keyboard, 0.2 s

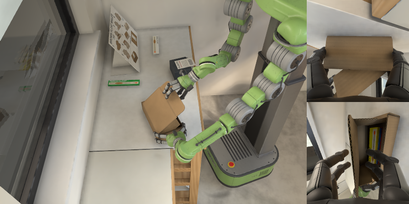R -5 1137 987, -77 58 -26, 55 81 18, 40, tips 19 -29 146, 18 27 146, -18 27 146, -18 -27 146. L -13 1253 845, -27 53 81, -95 0 -32, 126, tips 20 79 142, 18 -78 143, -18 -76 143, -18 79 142. Base. Camera 1302, -6 76 64, 100 8 0

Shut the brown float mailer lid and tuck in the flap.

R> a5 f1 s1 i3 l7 z10 thumb 0 -3 0 index 0 4 0 middle 0 3 0 ring 0 -3 0
